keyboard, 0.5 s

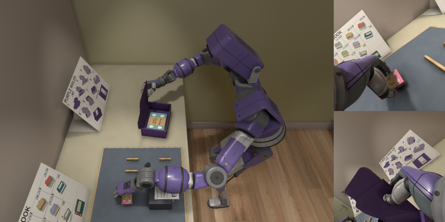R -116 1039 1080, -24 14 -96, -97 -5 24, 3, tips 17 31 124, 22 49 125, 7 49 124, -12 54 120. L -182 1153 501, -2 100 0, 100 2 2, 44, tips 16 -17 124, 21 -77 125, 4 -76 125, -13 -75 122. Base. Camera 2048, 1 74 67, 100 -1 0

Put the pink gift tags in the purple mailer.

R> x3 thumb 1 0 0 index 0 1 1 L> d23 r59 w49 e1 x15
